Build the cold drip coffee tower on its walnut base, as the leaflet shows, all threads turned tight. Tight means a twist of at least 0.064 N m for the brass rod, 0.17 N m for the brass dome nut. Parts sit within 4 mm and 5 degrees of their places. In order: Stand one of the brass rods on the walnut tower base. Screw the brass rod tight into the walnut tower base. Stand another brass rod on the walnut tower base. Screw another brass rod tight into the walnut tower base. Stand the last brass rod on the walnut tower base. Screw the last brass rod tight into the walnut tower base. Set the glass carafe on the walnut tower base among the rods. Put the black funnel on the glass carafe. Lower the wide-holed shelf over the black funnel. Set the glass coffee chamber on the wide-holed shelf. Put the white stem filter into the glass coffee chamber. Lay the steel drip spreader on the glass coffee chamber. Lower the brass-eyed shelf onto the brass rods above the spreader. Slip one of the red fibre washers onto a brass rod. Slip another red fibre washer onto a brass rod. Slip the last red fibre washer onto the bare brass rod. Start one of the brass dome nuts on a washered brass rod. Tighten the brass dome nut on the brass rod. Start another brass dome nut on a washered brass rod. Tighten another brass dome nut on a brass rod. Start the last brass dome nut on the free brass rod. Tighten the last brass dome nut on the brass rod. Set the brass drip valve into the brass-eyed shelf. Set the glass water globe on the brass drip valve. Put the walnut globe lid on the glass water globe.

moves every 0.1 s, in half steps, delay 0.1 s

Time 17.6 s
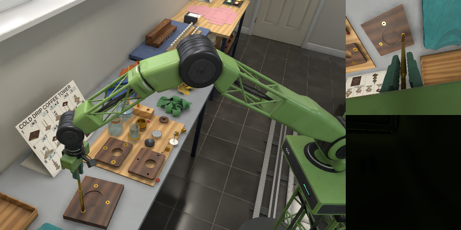C539 R437737439500600500476500403017e531608451

R500500500500418500500
R500500500500418500500
R500500500500420500500
R500500500500420500500
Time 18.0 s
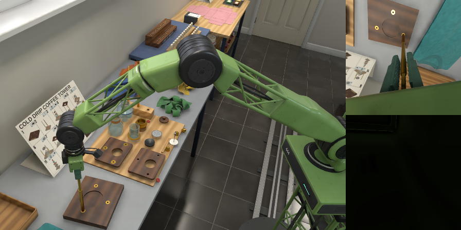C539 R437737439500600500537500407017e531608451

R500500500500418500500
R500500500500418500500
R500500500500418500500
R500500500500420500500
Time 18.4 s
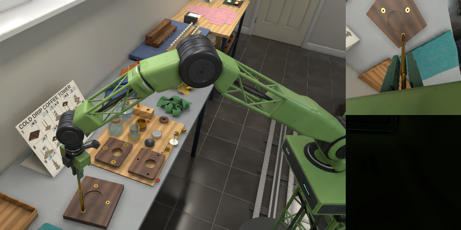C539 R437737439500600500584500446017e531608451

R500500500500420500500
R500500500500418500500
R500500500500418502500
R500500500500418502500
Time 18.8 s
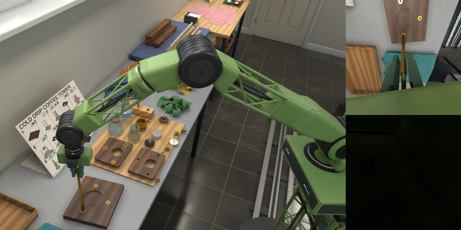C539 R437737439500600500600500504017e531608451

R500500500500420500500
R500500500500420500500
R500500500500418500500
R500500500500418500500
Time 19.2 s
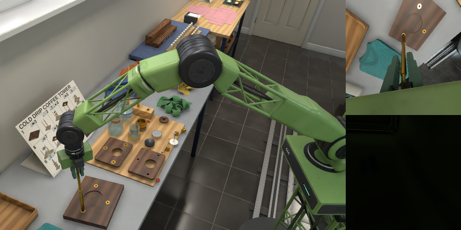C539 R437737439500600500579500561017e531608451

R500502500500418500500
R500500500500418500500
R500498500500420500500
R500500500500438500500
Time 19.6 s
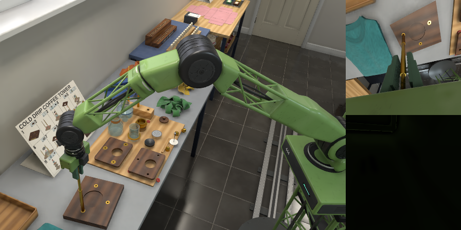C539 R437737439500600500536500593017e531608451

R500502500500470500500
hold
hold
R500500500500500500483
hold
